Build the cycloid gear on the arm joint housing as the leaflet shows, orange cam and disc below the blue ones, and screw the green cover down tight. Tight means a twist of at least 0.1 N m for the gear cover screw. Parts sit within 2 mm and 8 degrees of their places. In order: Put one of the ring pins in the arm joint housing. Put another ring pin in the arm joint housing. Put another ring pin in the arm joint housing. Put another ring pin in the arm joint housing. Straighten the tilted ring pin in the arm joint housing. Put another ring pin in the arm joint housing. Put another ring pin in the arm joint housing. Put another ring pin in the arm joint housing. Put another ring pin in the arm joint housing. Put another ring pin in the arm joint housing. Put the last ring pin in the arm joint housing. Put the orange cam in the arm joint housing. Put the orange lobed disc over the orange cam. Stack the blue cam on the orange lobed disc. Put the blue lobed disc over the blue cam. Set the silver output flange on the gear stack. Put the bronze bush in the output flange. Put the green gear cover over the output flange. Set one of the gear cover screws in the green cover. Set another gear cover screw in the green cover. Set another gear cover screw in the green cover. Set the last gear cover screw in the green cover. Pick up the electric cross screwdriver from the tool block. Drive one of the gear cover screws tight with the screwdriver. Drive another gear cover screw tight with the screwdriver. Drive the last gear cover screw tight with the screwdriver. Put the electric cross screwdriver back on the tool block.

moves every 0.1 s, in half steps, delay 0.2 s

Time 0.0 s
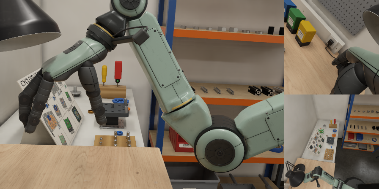C514 R469545388500600500410500457115t519487648i527625649m505626650r484626645e547555396

hold
Rm500498500
Ri497500500m500477498r500488501
Ri495500500m501448482r500451492
Ri493500499m502436455r502430465
Rm502455450r503442438
Rm502482466r503474446
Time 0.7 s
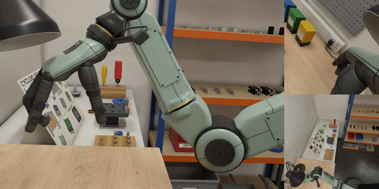C514 R469545388500600500410500457098t519487648i523624649m506584639r483590642e547555396

hold
Rm500499492r500500492
Ri500501500
R513500503501500506500t500503501i500497500
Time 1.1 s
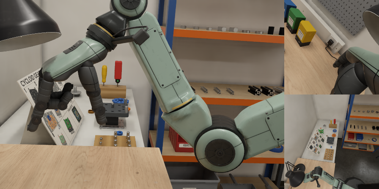C514 R469545388500600500410500457081t520487647i520621650m508553595r486548581e547555396

R533500503500498516500t500507501i500493500
R553500501500496523500t500510501i500491500
R566502496501496528500t500511500i500491500
R570504482501494528500t500510500i500490500
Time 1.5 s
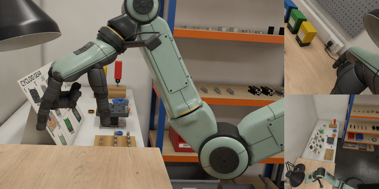C514 R474545389492600500410493456072t520492649i520615650m507552590r486548580e550559396

R568506459500492523500t500510500i500490500
R562508437498490516500t500510500i500490500
R554508418495488509500t500511500i500490500
R549508409496488505500t500511500i500489500
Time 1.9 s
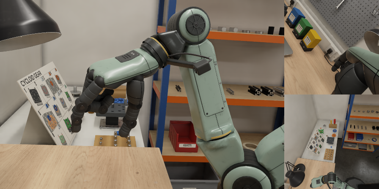C514 R488546382471596500416475452053t520506649i520602650m507552590r486548580e563573394

R547510405496488505500t500510500i500489500
R546510406496488505500t500510500i500489500
R543508409496488505500t500510500i501489500
R539506421496490505500t500510500i500493500
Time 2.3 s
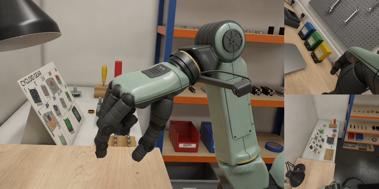C514 R499548362466594495422469446033t520519649i520589650m507552590r486548580e572581385

R530504442496492505500t500510500i500495500
R517504465t500501499i500497499
R506502487t501510498i502486497m500500498r500500497
Rt500501500i500498500m501500500r500500499
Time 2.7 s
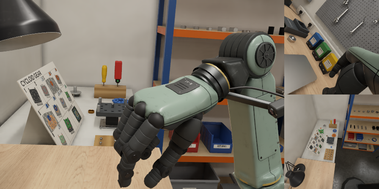C514 R506549347463592491427465441016t520531649i521580650m508552590r486548580e578585376

Rt499502501
R500500500t499500500i499501500m500500501
Rt499500500i500502500r500500501 B500500499
Rt500501500 B500500496
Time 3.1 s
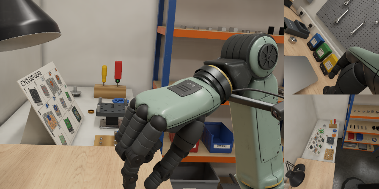C514 R506549346463592490427465441012t519533649i521576650m508552590r487548579e579585376

B500500492
B500500487
Rt500501500 B500500483
B500500478
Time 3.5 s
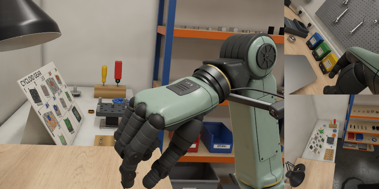C514 R506549348463593491426465443011t519534649i521577650m508552590r487548580e579585376

B500500474
R500500503 B500500470
B500500466
B500500462
